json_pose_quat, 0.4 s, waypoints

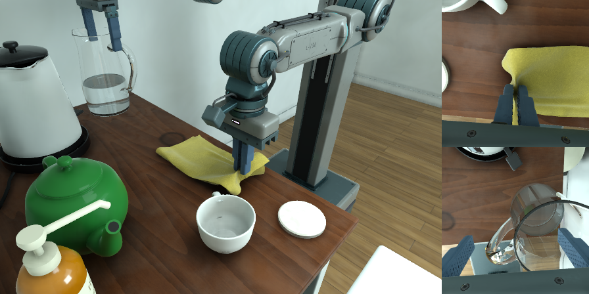R 656 -220 198, 0 0 -100, 0 -100 0, 110. L 629 211 42, -1 0 -100, 3 -100 0, 6. Camera 982 500 392, -59 -58 -56, -71 71 1
{"right": {"position": [0.656, -0.220, 0.198], "rotation": [0.000, 1.000, 0.001, -0.001], "gripper": 0.110}, "left": {"position": [0.629, 0.211, 0.042], "rotation": [0.001, 1.000, 0.015, -0.004], "gripper": 0.006}}

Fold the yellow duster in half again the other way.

{"right": {"position": [0.657, -0.221, 0.197]}, "left": {"position": [0.629, 0.229, 0.010], "rotation": [0.000, 1.000, 0.015, -0.002]}}
